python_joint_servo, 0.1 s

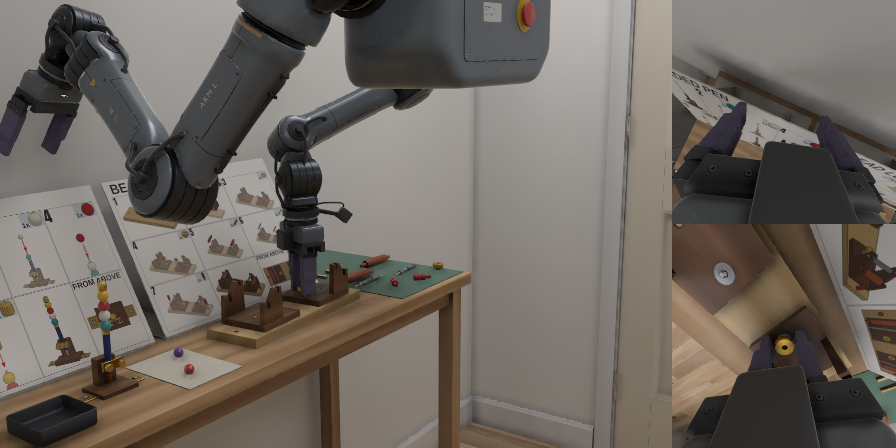R joints 60 27 -98 95 -70 -28 86, 377 -110 46, 0 0 -100, 93 -37 0, 31. L joints 29 13 -11 104 6 -104 16, 614 291 344, 48 21 -85, 26 -96 -8, 94. Torso joints 624. Base. Camera -584 1007 464, 61 -77 -20, -79 -61 -2
right.servo_j([1.050, 0.475, -1.704, 1.655, -1.222, -0.489, 1.503])
right.gripper.move(0.031)
left.servo_j([0.511, 0.234, -0.187, 1.822, 0.100, -1.817, 0.280])
left.gripper.move(0.094)
torso.move(0.624)
base.move(0.000, 0.000, 0.000)

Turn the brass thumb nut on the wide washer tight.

right.servo_j([1.116, 0.461, -1.803, 1.664, -1.163, -0.443, 1.058])
left.servo_j([0.509, 0.234, -0.187, 1.822, 0.100, -1.815, 0.281])
torso.move(0.625)
